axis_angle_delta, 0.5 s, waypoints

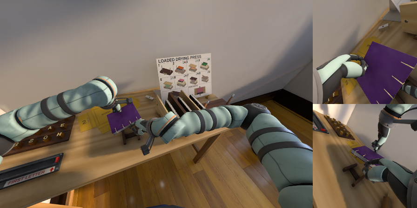R 430 18 908, 4 19 -98, 84 53 14, 0, tips 27 66 80, 24 92 102, 5 34 53. L 522 113 938, -17 -3 -99, -97 -20 17, 0, tips 28 -65 80, 24 -94 101, 5 -34 54. Base. Head -8 32. Camera 183 -11 1317, 72 -12 -68, -14 -99 3

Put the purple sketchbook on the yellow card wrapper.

right position: 0.2 -0.1 0.2; rotation: 0.67 -0.25 -0.70 0.8; thumb: 0.1 -0.1 0.0; index: 0.0 1.5 -0.8; middle: 0.0 0.0 0.0
left position: -0.3 -0.3 0.1; rotation: -0.42 0.11 -0.90 0.8; thumb: 0.0 0.0 0.0; index: 0.0 1.7 0.4; middle: 0.0 0.0 0.0
base: 0.8 0.4 2.1
head: 0.1 -0.1
